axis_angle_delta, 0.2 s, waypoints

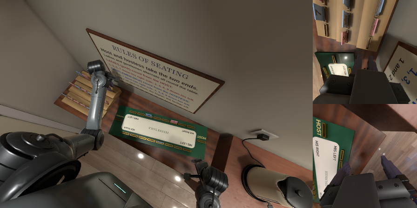R 252 -204 935, 0 0 -100, -69 -73 0, 94. L 379 511 950, 0 -1 -100, 99 15 0, 20. Base. Camera 207 31 1672, 31 20 -93, 55 -84 0

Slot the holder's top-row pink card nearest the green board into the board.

right position: 0.0 0.0 0.0
left position: 0.0 5.0 0.0; rotation: 0.17 -0.26 -0.95 1.6
